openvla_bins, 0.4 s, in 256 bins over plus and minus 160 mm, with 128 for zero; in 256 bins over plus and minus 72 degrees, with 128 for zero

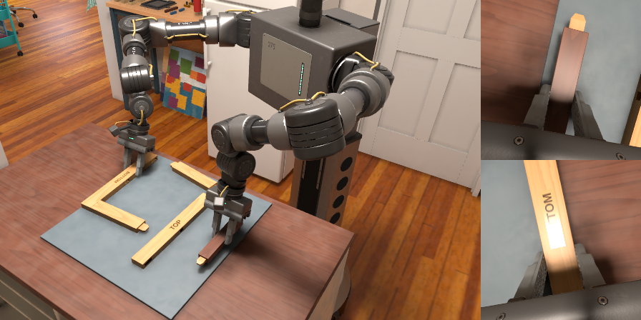R -341 29 1323, -19 94 29, -87 -30 38, 38. L -47 196 1076, -18 92 36, -85 -32 41, 29. Base. Camera 1690, 2 -81 -58

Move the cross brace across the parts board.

128 128 128 128 128 128 64 93 85 139 127 157 149 0 128 128 128
